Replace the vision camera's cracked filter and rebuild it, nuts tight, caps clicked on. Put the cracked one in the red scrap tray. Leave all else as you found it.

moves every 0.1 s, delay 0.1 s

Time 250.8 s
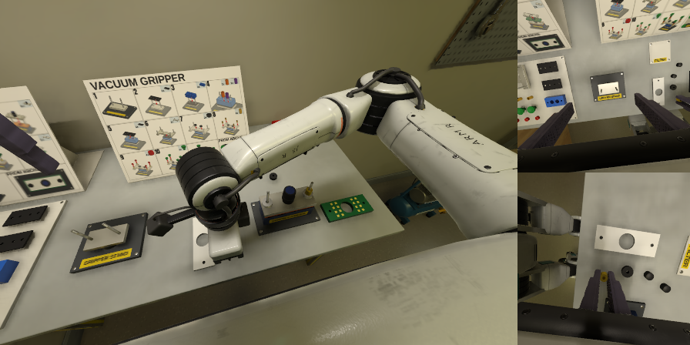C551 R486608278500600500476500597015e551538314 L401555286500600500597500525128e372513222 E486551

R505448505
R513453513
R522460523
R530474532
R535487536
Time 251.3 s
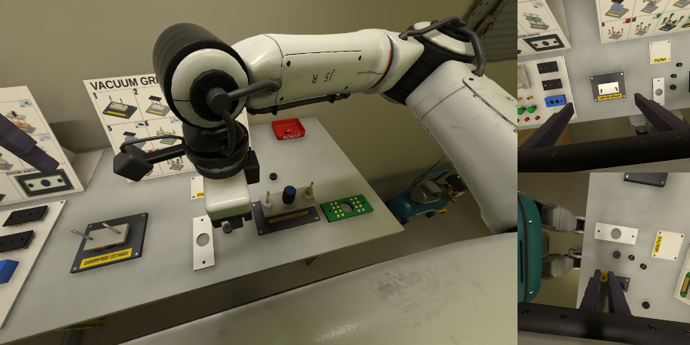C551 R490584282500600500476500597015e560524313 L401555286500600500597500525128e372513222 E486551

R533497533
R526504526
R515511516
R507515508
R502510502
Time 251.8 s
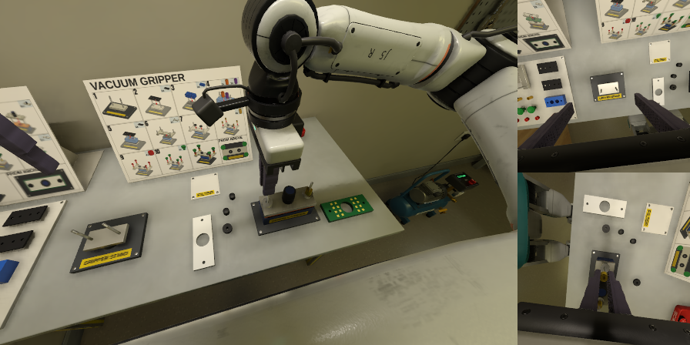C551 R506581299500600500476500597015e579527312 L401555286500600500597500525128e371513222 E486551

hold
hold
R500500500
R500501500
R500504500
R500509500
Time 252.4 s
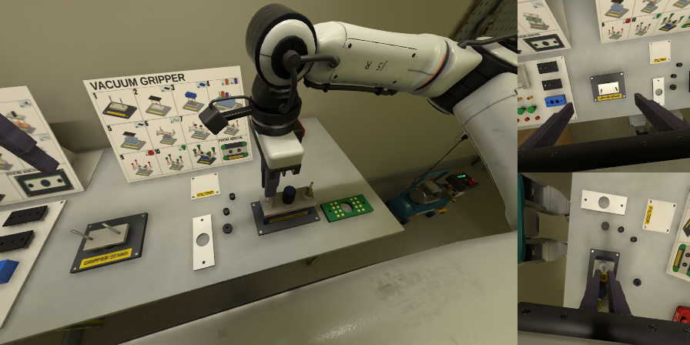C551 R507583299500600500476500597015e579529312 L401555286500600500597500525128e372513222 E486551

R500518501
R500527500
R500526500500500501500e504512500
R500519500e503507498
R500511500
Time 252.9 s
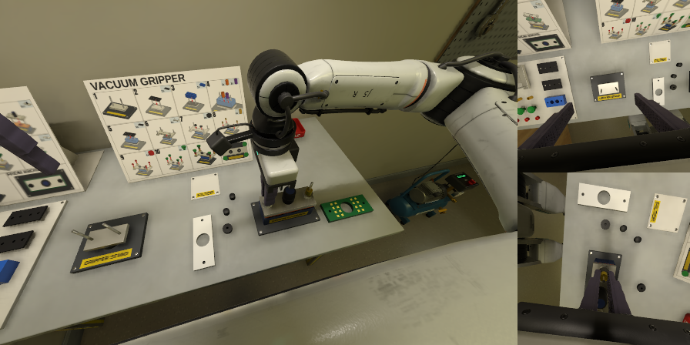C551 R507595299500600500476500597015e580535312 L401556286500600500597500525128e371514222 E486551

hold
hold
hold
R500500500500500500519
hold
hold
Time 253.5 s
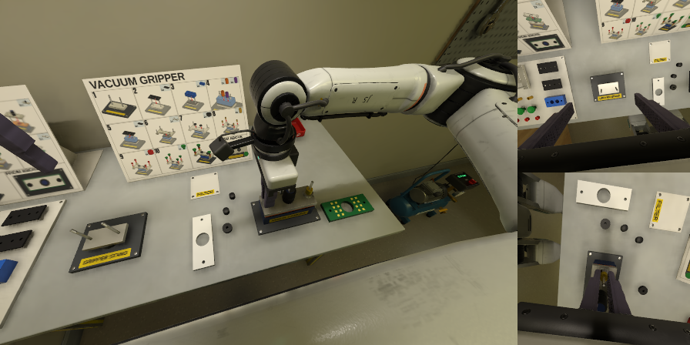C551 R507596299500600500476500597015e581534312 L401554286500600500597500525128e372513222 E486551

hold
R500499500
R500492500
R500482500
R499471500
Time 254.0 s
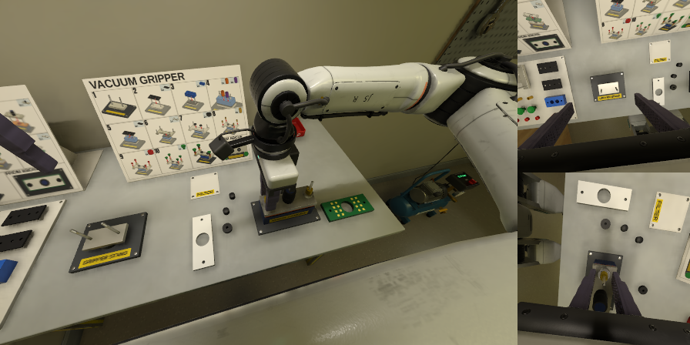C551 R507594299500600500476500597034e581534312 L401554286500600500597500525128e372513222 E486551

R501464500500500500536
R508468501
R518477502
R533488504
R547497505
